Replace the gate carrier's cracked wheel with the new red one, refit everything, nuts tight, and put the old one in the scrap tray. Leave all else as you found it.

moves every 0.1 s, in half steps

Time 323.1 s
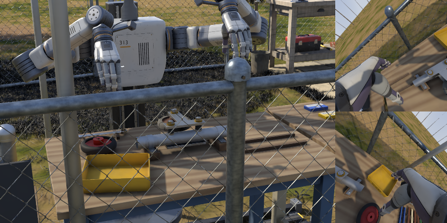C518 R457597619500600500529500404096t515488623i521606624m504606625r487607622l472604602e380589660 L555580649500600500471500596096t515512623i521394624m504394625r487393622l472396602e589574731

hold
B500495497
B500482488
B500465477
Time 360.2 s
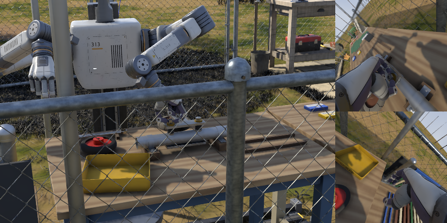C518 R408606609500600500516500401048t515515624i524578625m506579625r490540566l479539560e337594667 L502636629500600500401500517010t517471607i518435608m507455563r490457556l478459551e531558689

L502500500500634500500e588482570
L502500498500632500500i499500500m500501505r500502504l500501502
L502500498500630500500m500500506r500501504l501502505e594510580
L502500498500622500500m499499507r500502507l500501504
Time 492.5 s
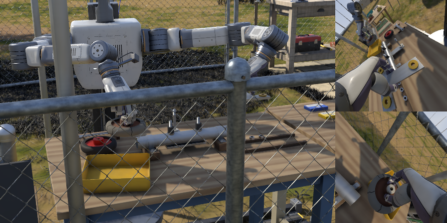C518 R465621598500600501552501415027t516526624i524567625m506567625r490543556l478541551e378579655 L569619659501600497596500530034t515478624i523429626m506429625r489457556l478458551e575579742

R449532400
R464540420
R481544445
R490540460
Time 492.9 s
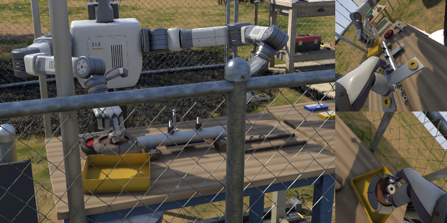C518 R459630583500600500552500415027t516526624i524567625m506567625r490543556l478541551e379585654 L569620659501600497596500529034t515478624i523429626m506429625r489457556l478458551e575579742

R497526478
hold
R500498502
hold
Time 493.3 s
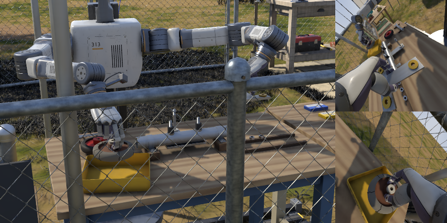C518 R459633581500600500552500415027t516526624i524567625m506567625r490543556l478541551e381587654 L569619659501600497596500529034t515478624i523429626m506429625r489457556l478458551e575579742

hold
hold
Lt504469490i499516495m499516494
hold
hold
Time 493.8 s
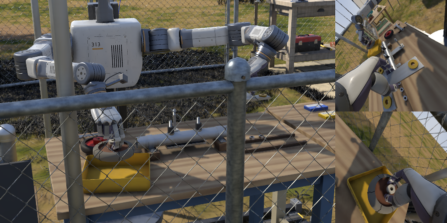C518 R459633581500600500552500415027t516526624i524567625m506567625r490543556l478541551e381587654 L569620659501600497596500529034t515478625i524429625m506429625r489457556l478458551e575579742

hold
R502512502
R504532502
R504550504
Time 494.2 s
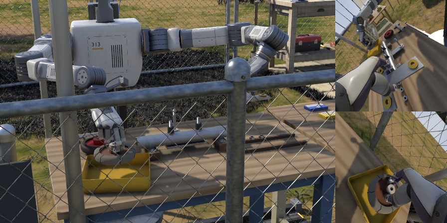C518 R459637581500600500552500415027t516526624i524567625m506567625r490543556l478541551e382588654 L569620659501600497596500529034t516478625i524429625m506429625r489457556l478458551e575579742

R500554502
R498548502
R498540502
R500526502
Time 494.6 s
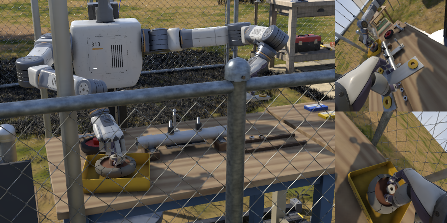C518 R459646581500600500552500415027t516526624i524567625m506567625r490543556l478541551e382593654 L569620659501600497596500529034t516478625i524429625m506429625r489457556l478458551e575579742

R500518502
hold
hold
R498496502t502526491m499488496
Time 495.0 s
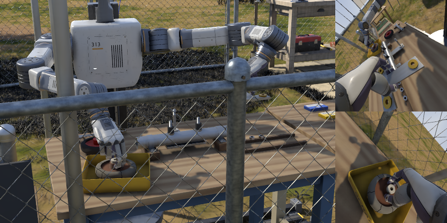C518 R459648581500600500552500415027t516526624i524567625m506567625r490543556l478541551e382595655 L569620659501600497596500529034t516478625i524429625m506429625r489457556l478458551e575579742

hold
hold
R498500502t501514497i499492498m500494498
Rt501500500i501500500m501500500
Rt500498500i500502500m501502500
